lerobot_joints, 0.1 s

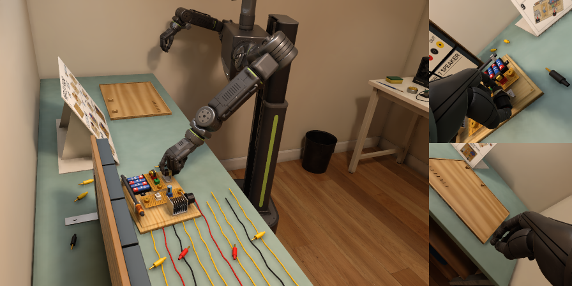R joints 121 104 -105 130 93 -69 3, 379 -359 181, 0 0 -100, 91 42 0, 0, tips 13 44 101, 22 43 103, 4 44 106, -8 35 50, -18 34 46. L joints 13 116 -58 106 -129 9 -112, 368 582 45, 5 1 -100, -93 -36 -5, 18, tips 13 -25 102, 12 -75 102, 5 -37 54, -8 -34 49, -18 -33 44. Torso joints 646. Base. Camera 412 1534 679, -15 -86 -48, -99 13 8
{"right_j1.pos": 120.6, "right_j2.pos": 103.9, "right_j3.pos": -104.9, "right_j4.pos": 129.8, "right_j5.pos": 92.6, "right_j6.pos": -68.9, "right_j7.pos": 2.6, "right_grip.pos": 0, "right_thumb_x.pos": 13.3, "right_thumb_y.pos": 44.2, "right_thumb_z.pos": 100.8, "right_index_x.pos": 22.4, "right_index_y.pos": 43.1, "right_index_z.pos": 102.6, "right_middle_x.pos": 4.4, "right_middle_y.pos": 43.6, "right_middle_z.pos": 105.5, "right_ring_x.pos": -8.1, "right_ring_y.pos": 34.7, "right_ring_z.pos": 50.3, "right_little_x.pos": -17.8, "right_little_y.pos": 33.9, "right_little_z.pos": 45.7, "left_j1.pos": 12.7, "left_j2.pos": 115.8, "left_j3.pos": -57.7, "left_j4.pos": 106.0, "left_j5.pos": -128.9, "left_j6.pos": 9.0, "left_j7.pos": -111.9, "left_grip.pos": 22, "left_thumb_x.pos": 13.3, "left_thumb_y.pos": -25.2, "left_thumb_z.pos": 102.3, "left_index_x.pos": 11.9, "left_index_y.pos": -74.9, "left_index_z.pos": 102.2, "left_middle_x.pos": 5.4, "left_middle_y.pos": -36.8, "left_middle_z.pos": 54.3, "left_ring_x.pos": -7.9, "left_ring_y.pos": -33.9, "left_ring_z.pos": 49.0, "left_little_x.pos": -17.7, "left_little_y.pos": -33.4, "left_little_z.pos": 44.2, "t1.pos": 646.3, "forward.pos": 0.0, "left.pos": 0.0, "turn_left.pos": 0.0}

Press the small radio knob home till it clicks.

{"right_j1.pos": 120.5, "right_j2.pos": 103.9, "right_j3.pos": -104.9, "right_j4.pos": 129.7, "right_j5.pos": 92.5, "right_j6.pos": -68.9, "right_j7.pos": 2.6, "right_grip.pos": 0, "right_thumb_x.pos": 9.0, "right_thumb_y.pos": 34.2, "right_thumb_z.pos": 103.9, "right_index_x.pos": 22.9, "right_index_y.pos": 44.3, "right_index_z.pos": 102.4, "right_middle_x.pos": 4.7, "right_middle_y.pos": 45.5, "right_middle_z.pos": 106.2, "right_ring_x.pos": -8.2, "right_ring_y.pos": 34.6, "right_ring_z.pos": 50.2, "right_little_x.pos": -17.5, "right_little_y.pos": 34.2, "right_little_z.pos": 45.2, "left_j1.pos": 13.3, "left_j2.pos": 115.7, "left_j3.pos": -58.0, "left_j4.pos": 106.0, "left_j5.pos": -129.2, "left_j6.pos": 9.2, "left_j7.pos": -111.8, "left_grip.pos": 5, "left_thumb_x.pos": 15.3, "left_thumb_y.pos": -48.2, "left_thumb_z.pos": 93.4, "left_index_x.pos": 16.9, "left_index_y.pos": -32.9, "left_index_z.pos": 92.2, "left_middle_x.pos": 5.3, "left_middle_y.pos": -37.3, "left_middle_z.pos": 53.4, "left_ring_x.pos": -8.9, "left_ring_y.pos": -35.6, "left_ring_z.pos": 47.2, "left_little_x.pos": -17.9, "left_little_y.pos": -35.2, "left_little_z.pos": 42.4, "t1.pos": 646.3, "forward.pos": 0.0, "left.pos": 0.0, "turn_left.pos": 0.0}
